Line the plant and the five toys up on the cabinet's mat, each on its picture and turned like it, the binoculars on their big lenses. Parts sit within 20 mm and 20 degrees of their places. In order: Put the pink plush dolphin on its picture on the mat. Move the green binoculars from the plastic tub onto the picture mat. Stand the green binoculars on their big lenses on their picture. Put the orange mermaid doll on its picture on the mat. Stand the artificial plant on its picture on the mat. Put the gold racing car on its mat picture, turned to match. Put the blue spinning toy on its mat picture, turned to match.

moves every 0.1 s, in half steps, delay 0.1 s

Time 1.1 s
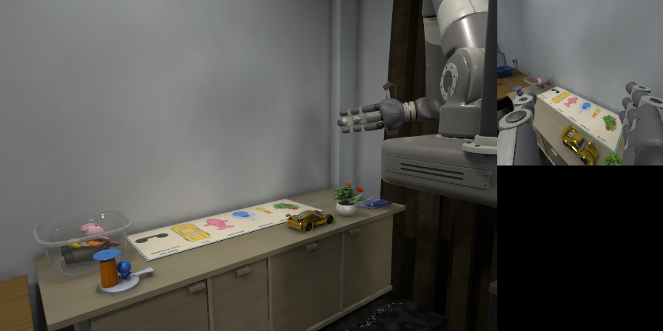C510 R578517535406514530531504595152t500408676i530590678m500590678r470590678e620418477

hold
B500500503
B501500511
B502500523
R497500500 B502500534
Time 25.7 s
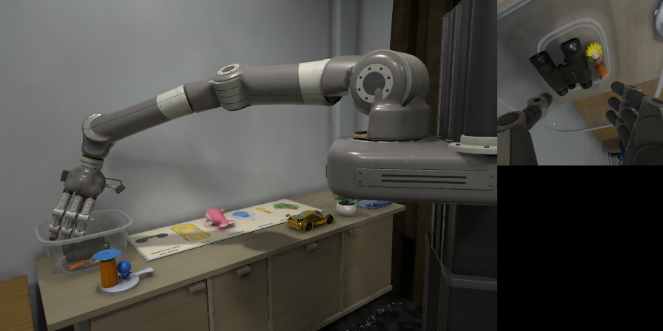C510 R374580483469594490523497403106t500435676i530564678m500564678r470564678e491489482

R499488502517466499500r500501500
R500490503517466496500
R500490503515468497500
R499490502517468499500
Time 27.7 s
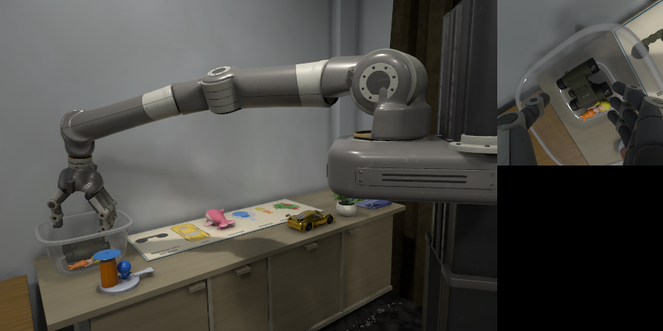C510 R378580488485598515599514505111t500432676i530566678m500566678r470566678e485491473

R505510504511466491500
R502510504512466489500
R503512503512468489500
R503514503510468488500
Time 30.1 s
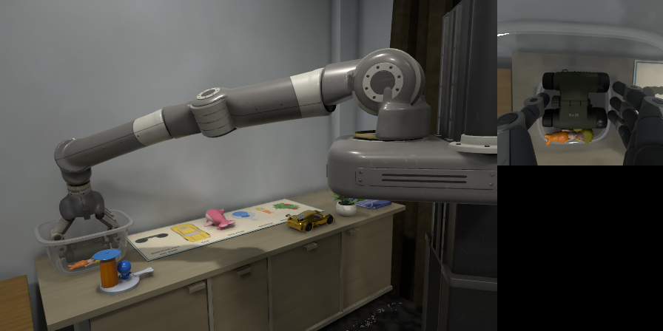C510 R379596492491596526583493555111t500432676i530566678m500566678r470566678e480504463

Rt500509500i500492500m500492500r500492500
Rt500513500i500488500m500489500r500488500
Ri500488500m500489500r500488500
Ri500495500m500495500r500495500
Rt500493500i500501500m500495500r500501500
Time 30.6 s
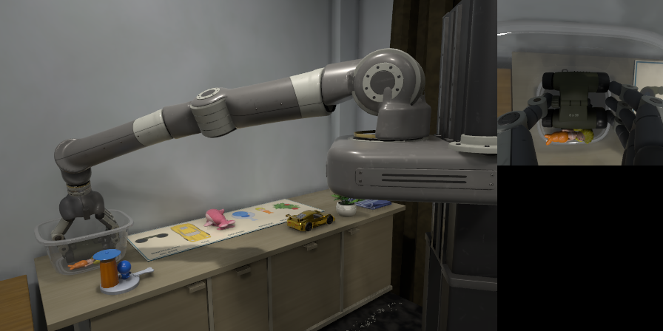C510 R379596492491596526583493555093t500440676i530557678m500556678r470557678e480504462

Rt500499500i500498500m500498500r500497500
Rt500510500i500493500m500494500r500492500
Rt500522499i500487500m500490500r500487500
Rt500523498i500487499m500489499r500487499
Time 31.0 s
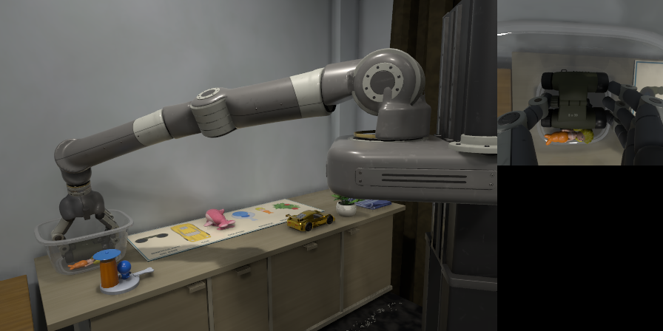C510 R379596492491596526583493555088t500440676i530556678m500551678r470556678e480504463

Rt500526498i500482499m500488499r500482499
Rt500524498i500481499m500492499r500481499
Rt500522498i500482499m500496499r500482499
Rt500519499i500483499m500501500r500483499
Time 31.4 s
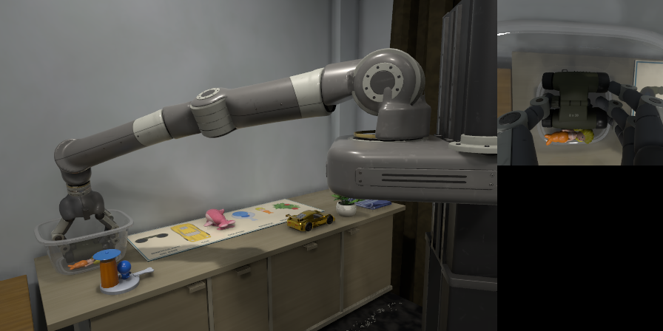C510 R379596492491596526583493555073t500442676i530556678m500538677r470556678e480504462

Rt500517499i500485499r500484499
Rt500516499m500503500r500485499
R500488500t500515499i500486499m500503500r500486499
R500468500t500514499
R502446501500498500500
R502428501499492502500i500487499
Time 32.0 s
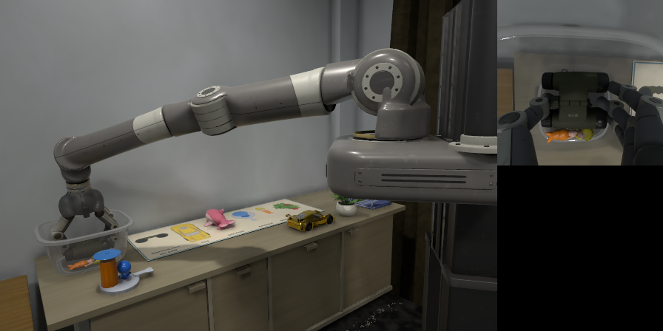C510 R379594492491596526583493555077t500441676i530556678m500541677r470555678e480502464

R504418501499484502500
R509414505500474500500
R512416508500468500500i500488500r500488500e531448550
R513422509500466500500e535458548
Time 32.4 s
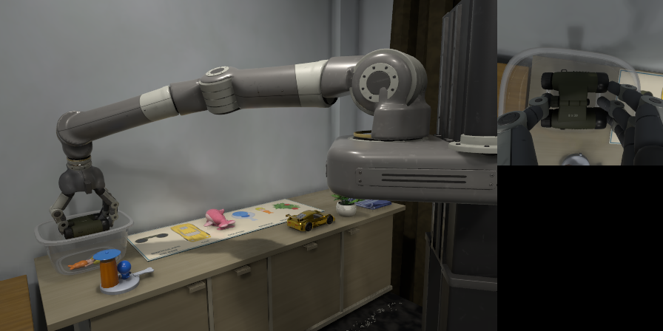C510 R379577492487596525576494565078t500440676i530555678m500542677r470555678e485489473

R517430511500464500500
R520438514500464500500
R525446516502464501500
R533456517502464501500
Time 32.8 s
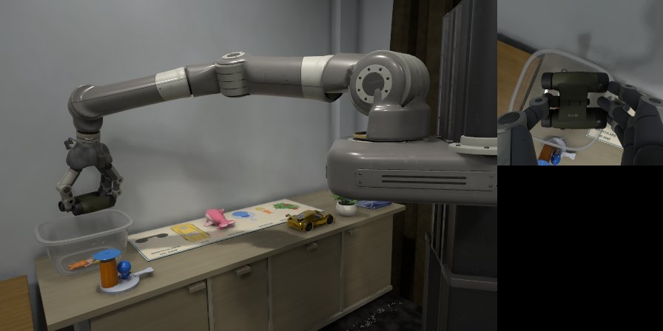C510 R383561495481596521555493583078t500441676i530555678m500542677r470555678e494480484

R543468518499464502500
R550482519499466502500
R551496520500466500500
R553506519498464499500e559516548
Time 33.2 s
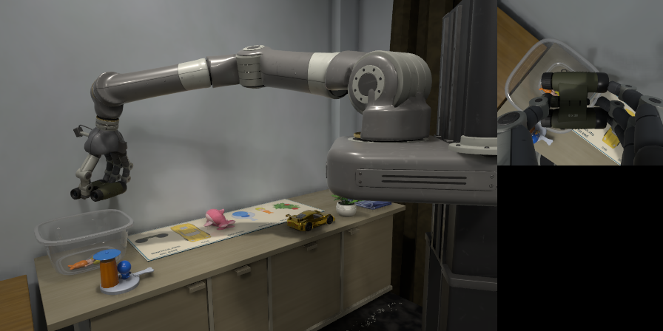C510 R392554499474595516530493595078t500441676i530555678m500542677r470555678e507475496

R552514516498464499500
R551518517498464499500
R550520516498464499500
R551522514500466497500
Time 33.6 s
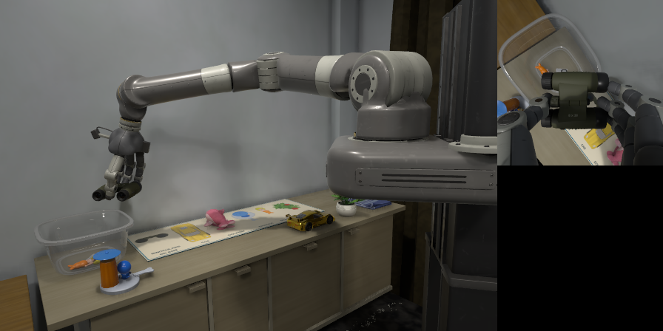C510 R403556502471595508502492600078t500441676i530555678m500542677r470555678e521479505

R552526516500466497500
R554530514498464496500e550540524
R554536514498464496500
R555544515500464497500
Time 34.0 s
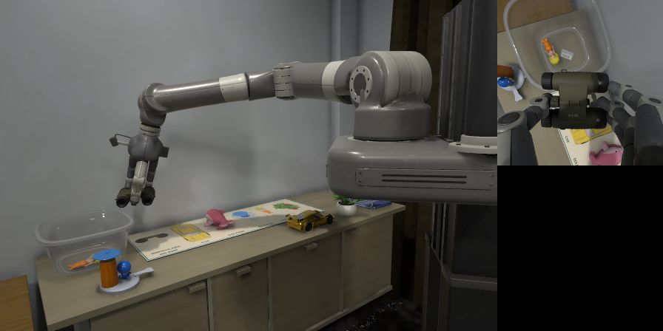C510 R415562505472596500475493596078t500441676i530555678m500542677r470555678e532486512

R552552516500466500500
R546564513498470499500
R532574509500478497500e526558504
R515578505501488498500
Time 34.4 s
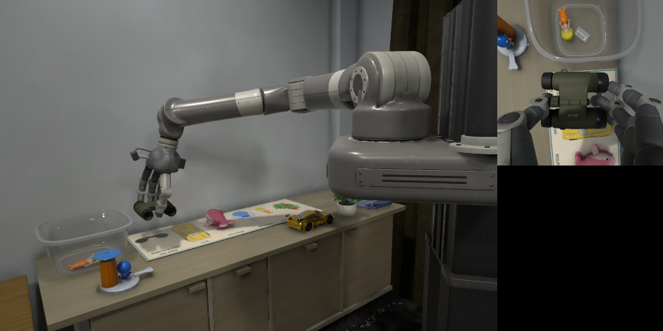C510 R426574509474596492450493586078t500441676i530555678m500542677r470555678e543496515

R504574501500496500500
R500564500
R500550500500500500500
R501536498e501526496
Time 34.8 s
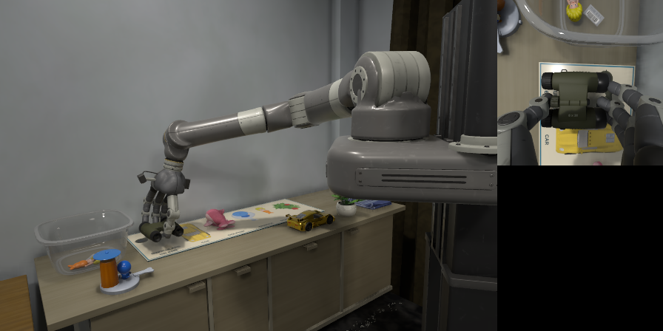C510 R428591509475596491445494583078t500441676i530555678m500542677r470555678e543507514

R501520498
hold
hold
R500498500
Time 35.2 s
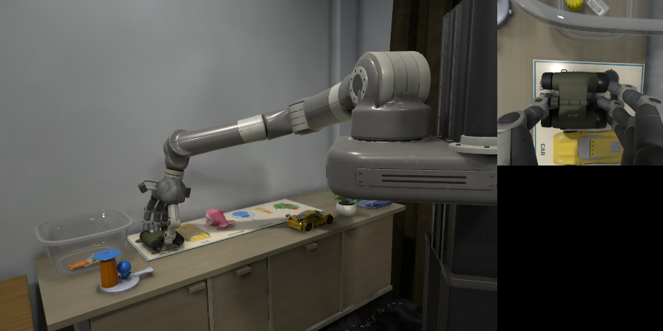C510 R428596509475596491445494583078t500441676i530555678m500542677r470555678e543511514

hold
Rt500508500i500494500r500494500
Rt500499500i500499500r500499500
Rt500498500i500501500m500502500r500501500
R500496500t500498500i500503500m500503500r500503500
R502488501t500497500i500504500m500505500r500504500
R504476501t500493500i500508500m500512500r500508500
R507464501t500490500i500507500m500521501r500508500
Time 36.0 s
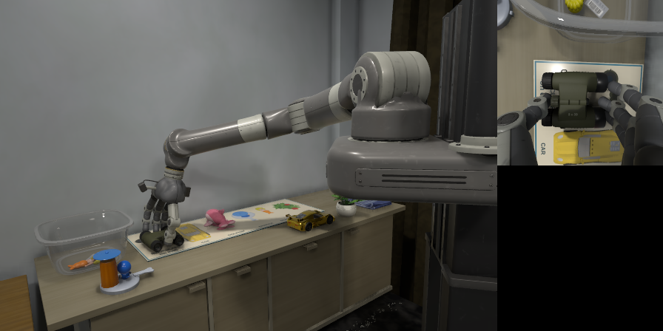C510 R428595509475596491445493583084t500437676i530558678m500544677r470558678e543510514

R507456501t500495500
R504464501t500499500
R501482498t500502500
Ri500501500
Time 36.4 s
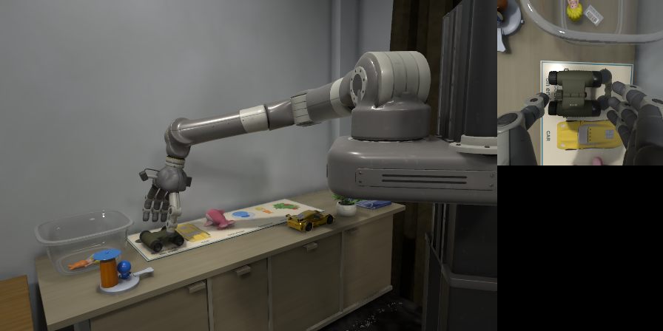C510 R430587509474596491445493583110t500431676i530565678m500564678r470565678e545504515

R499500502m500501500
hold
Rt500498500i500502500m500502500r500503500
Rt500492502i500508501m500508501r500519498
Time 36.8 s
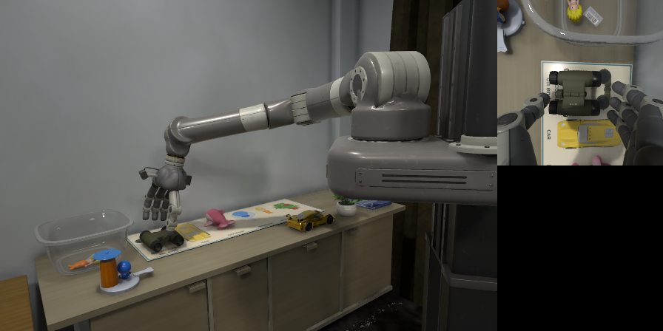C510 R430587510475596491445493583109t500432676i530565678m500565678r470566678e545504515

Rt500483502i500516501m500516501r500536493
Rt500481501i500516501m500516501r500545485
Rt500483498i500516499m500516499r500539482
Ri500510499m500510499r500525485
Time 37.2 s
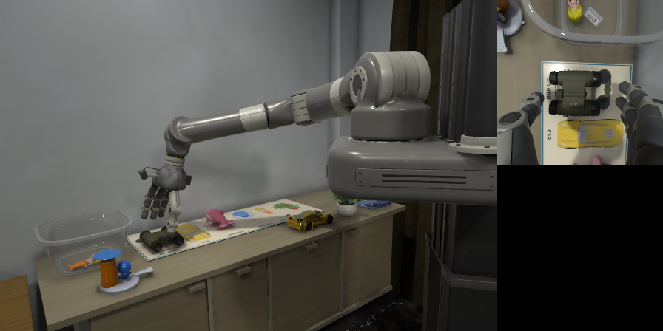C510 R430587509475596491445494583139t500417678i530580679m500580679r470600672e545504515

Rm500506499
hold
hold
R504488493500504500500t500509500i500492500m500491500e509496502
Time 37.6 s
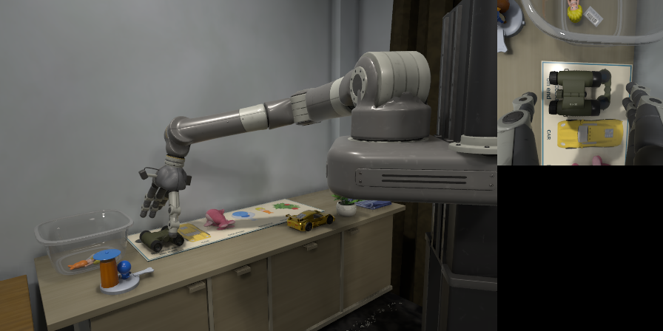C510 R430587509475596491445494583152t500408676i530591678m500591678r470624658e545504515

R509478487500510500500t500513501i500488500m500488500e517488504
R510478485499520502500t500512500i500489499m500489499
R510484485497530503500t500509499i500490499m500489499
R509488484497534503500t500507500i500496500m500495500
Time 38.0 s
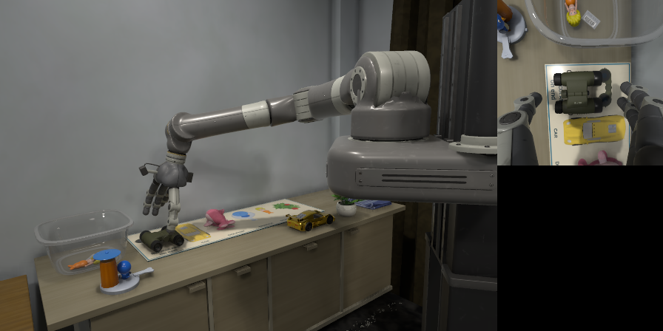C510 R431583507473596493453493588137t500419676i530579679m500579678r470624657e547501516

R509488484497536503500t500506500i500495500m500495500
R509490487497536503500t500498501m500497501e513480503
R508490488496536505500t500506502i500490501m500489501r500497502e509484502
R508490488496536505500t500502499i500498500m500499500r500500499e509480502
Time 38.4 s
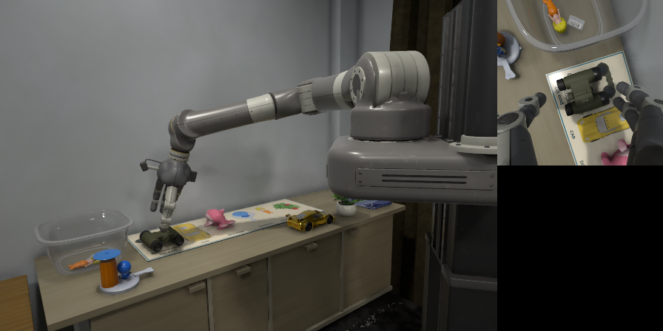C510 R433580504469595499479494598124t500425677i530572678m500572678r470624657e550496517

R506488490497536503500t500503500i500497500m500498500r500500499e500476500
R505490488497536503500t500511500i500493500m500494500r500496503e496474499
R505490488499536504500t500500499i500502499m500502499r500501499e494472498
R506490490499536504500i500504500r500501500e494476498
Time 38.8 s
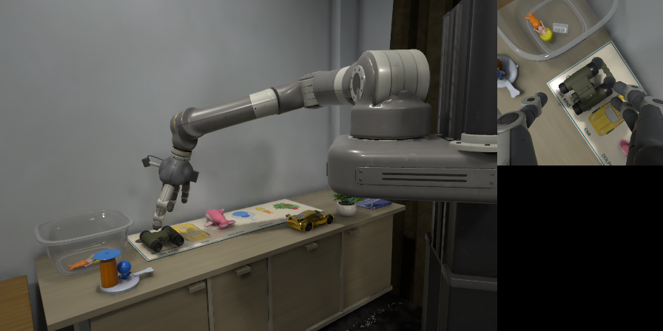C510 R434578502467594506507496600115t500429677i530566678m500567679r470622658e551490517

R505488488499536504500m500506500e490476497
R503488490500536503500m500503500r500502499e485472495
R503490490500536503500e484470494
R505488488502536504500e484474494
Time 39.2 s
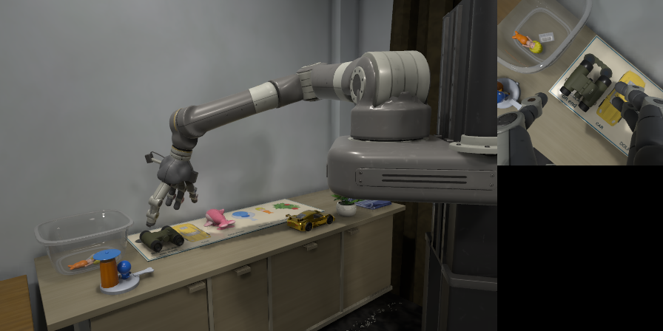C510 R435576500467593515535497594119t500428676i530570678m500570678r470624657e549485516

R506488490502538504500
R505488488502538504500
R503486490502536504500
R505486485502536504500e474470488
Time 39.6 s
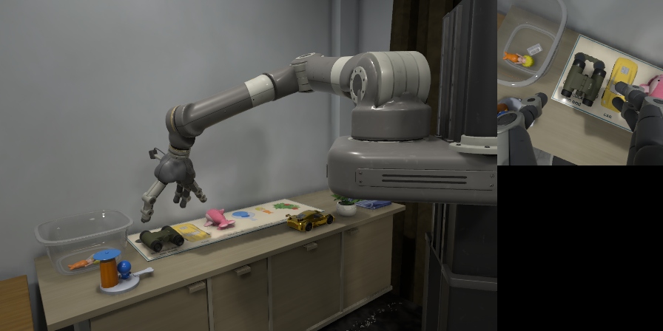C510 R436573497470592525561498579119t500428676i530570678m500571678r470625657e544478514

R507488485500536503500e472472487
R506496487502530501500e468478486
R503504490502522501500
R500504494502512501500
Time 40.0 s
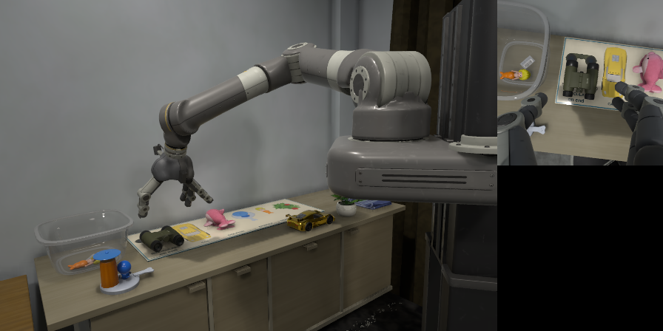C510 R438571495475591533579500561119t500428676i530570678m500571678r470625657e538472511

hold
hold
R501500498
R500502500
R497518503
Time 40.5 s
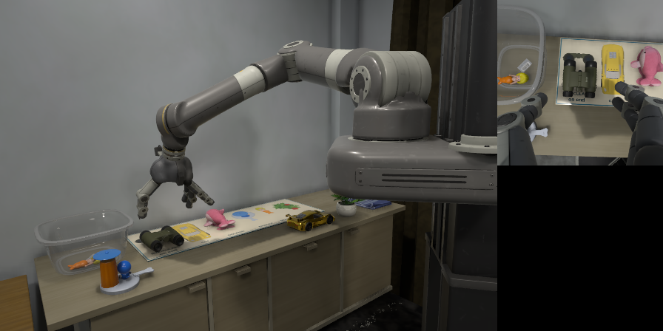C510 R438571494476590535582500557119t500428676i530570678m500571678r470625657e536471510

R496536505
R495552509e490544505
R494562513498502499500e494554508
R492566512
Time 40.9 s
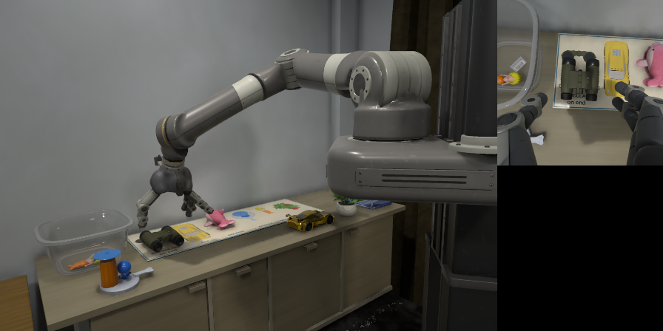C510 R437580495477591535582499557119t500428676i530570678m500571678r470625657e534476511

R492562512
R494554508e492542501
R496544507
R496534507
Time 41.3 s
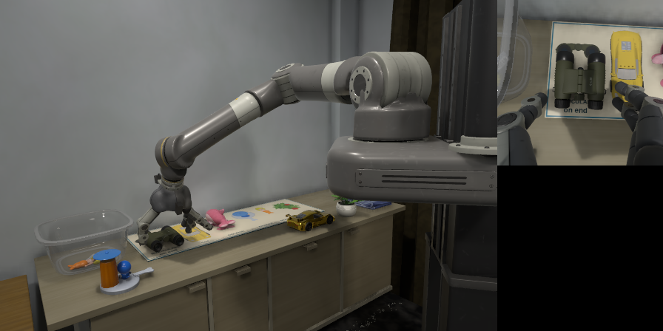C510 R435594498477591535583499556119t500428676i530570678m500571678r470625657e532486511

R497524503
R499512502
hold
hold
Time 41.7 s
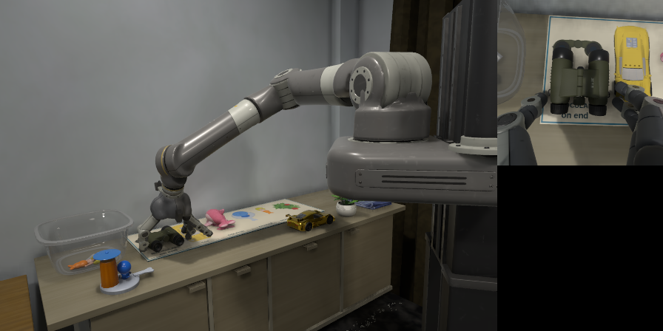C510 R435598499477591535583499556119t500428676i530570678m500571678r470625657e531490511

hold
Rt500510500i500493500m500492500
R500500500t500514500i500489500m500488500
Rt500512500i500489500m500488500
Rt500501500i500490500m500495500
Rt500493500i500501500m500499500
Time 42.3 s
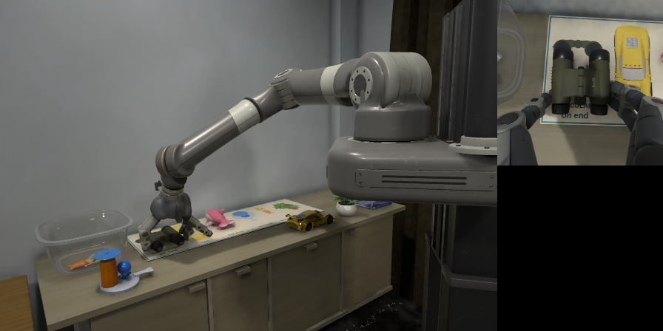C510 R435598499477591535583500556100t500437676i530561678m500561678r470625657e531490511

Rt500497500i500499500m500497500r500498501
Rt500500501i500498500m500496500r500494505
Rt500504500i500494500m500493500r500493506
Rt500505500r500492506
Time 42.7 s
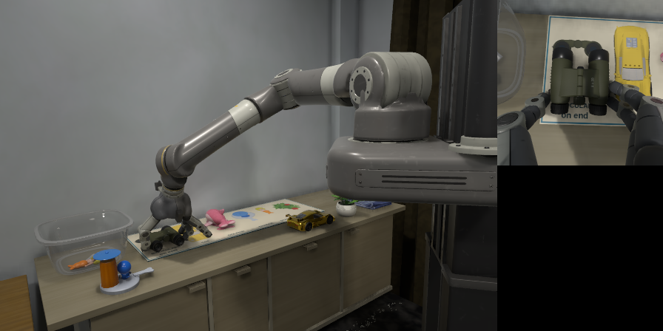C510 R435598499477591535583500556102t500434676i530560678m500559678r470621660e531490511

Rt500505500i500495500m500494500r500492506
Rt500505500r500492506
Rr500492505
Rt500505500r500493505
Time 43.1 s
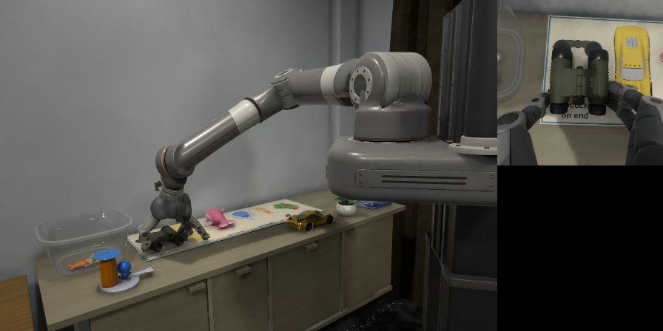C510 R435598499477591535583500556100t500435676i530558678m500558678r470612667e531490511

hold
Rr500496502
R499490502502498501500r500499500
R495474506503498505500e510486503
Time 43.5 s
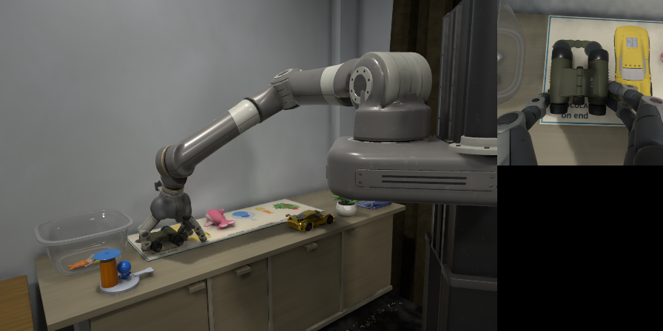C510 R435598499477591535583500556099t500435676i530558678m500558678r470605672e531490511

R491460511503500505500r500498501e510484503
R489454517505500504500e509478502
R486456522507498504500e501478498
R482460527507498504500
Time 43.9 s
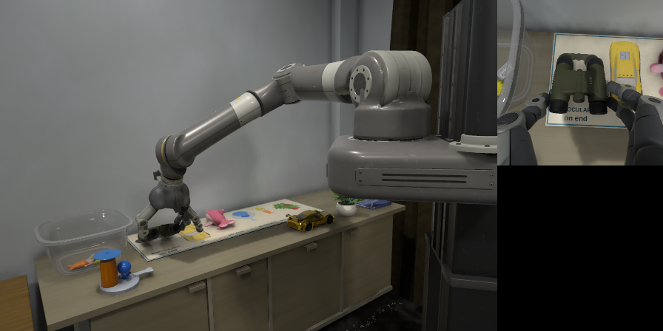C510 R432589502473589538582501557099t500435676i530555678m500558678r470603672e533486512

R478464532505500504500
R476472535
R473478538
R472484539e496506499
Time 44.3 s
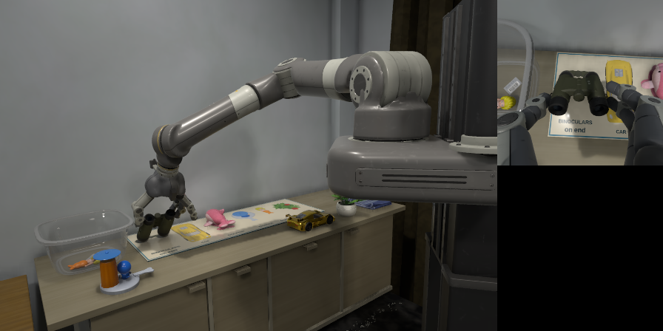C510 R428582509471587540582501557099t500436676i530554678m500558678r470603672e533482511

R471492541498500499500
R472498542
R473502538498500499500
R480504530498500499500
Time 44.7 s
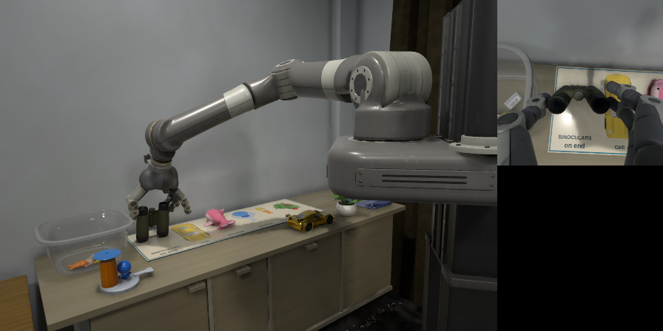C510 R421580518472588539582500557099t500435676i530554678m500558678r470603672e531484511

R489504519
hold
R500502503
hold
hold
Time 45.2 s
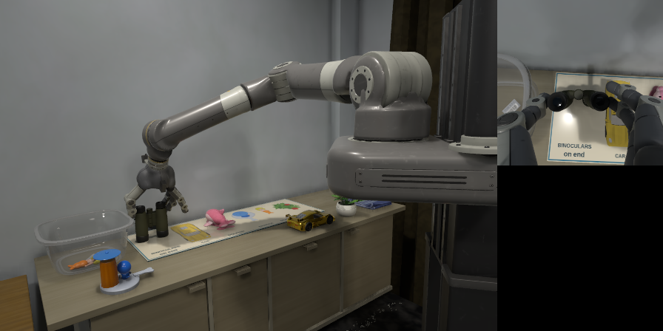C510 R419580521473588538582501557099t500435676i530554678m500558678r470603672e529485510

R501500498t500502500m500497500
Rt500501500m500500501
R501498498t500499500i500502500m500502500
R501494498t500497500i500503500m500503500
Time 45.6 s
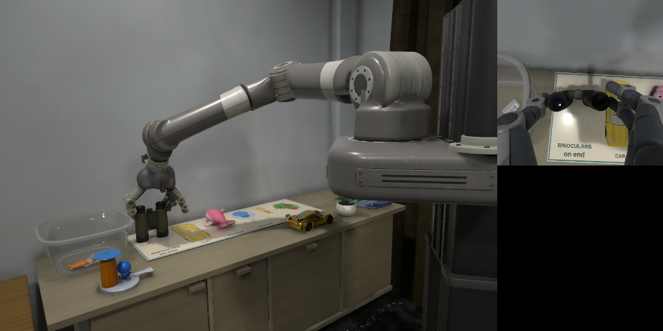C510 R419580521473588539582500557100t500435676i530554678m500558678r470603672e529485510

R505482494t500496500i500505500m500504500e510494503
R512466486t500492500i500512500m500508500r500506496e513480503
R515454479t500494500i500512500m500508500r500514491e514466502
R514450478t500498500r500515490e513466500
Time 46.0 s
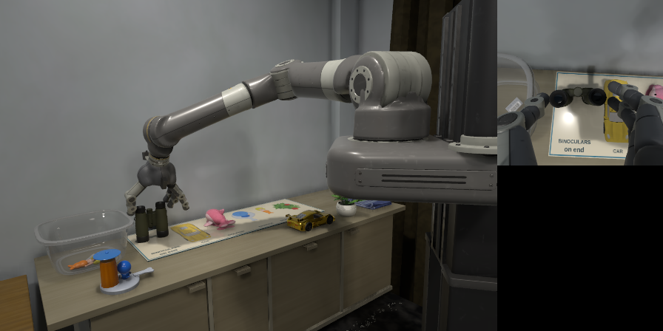C510 R420576520472588539582501557109t500431676i530560678m500563678r470604672e531483511

R509468487r500513491e508476499
Rr500509493
Rr500506495
hold
